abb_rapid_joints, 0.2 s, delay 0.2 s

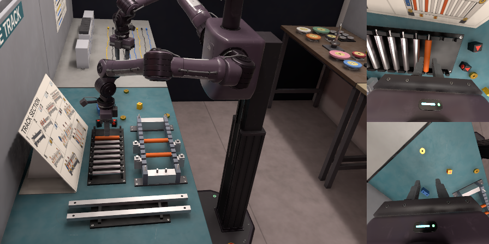R joints 141 50 -141 105 -74 27 75, 474 -314 218, 0 0 -100, -86 50 0, 40. L joints 100 12 -119 76 -66 15 -26, 547 66 61, 0 0 -100, 0 -100 0, 22. Torso joints 787. Base. Camera 499 1299 898, -18 -82 -53, -98 17 8
T_ROB_R: MoveAbsJ [140.7,49.6,-140.7,104.7,-73.9,27.0,75.1], vmax, fine, tool0;
T_ROB_R: g_MoveTo 39.9;
T_ROB_L: MoveAbsJ [100.1,12.4,-119.0,76.0,-65.8,15.5,-25.5], vmax, fine, tool0;
T_ROB_L: g_MoveTo 21.7;
Set_torso [787.3];
Set_base [0.0,0.0,0.0];

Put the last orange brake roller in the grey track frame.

T_ROB_L: MoveAbsJ [97.8,12.1,-119.9,74.7,-64.1,14.2,-26.1], vmax, fine, tool0;
Set_base [-0.1,0.2,0.0];
